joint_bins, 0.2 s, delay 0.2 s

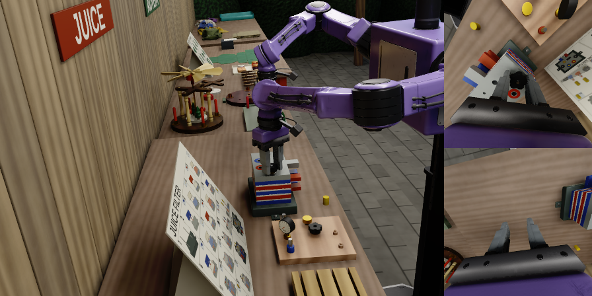R joints 133 69 41 122 -55 -91 80, 425 -297 1032, 1 0 -100, 14 99 0, 38. L joints 92 23 81 91 61 97 155, 500 36 992, 1 0 -100, 90 44 1, 34. Torso joints 833. Base. Camera 754 1128 1548, -10 -91 -40, -99 14 -8

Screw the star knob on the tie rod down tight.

128 128 128 128 128 128 128 102 134 127 121 128 136 121 46 64 128 128 128 128
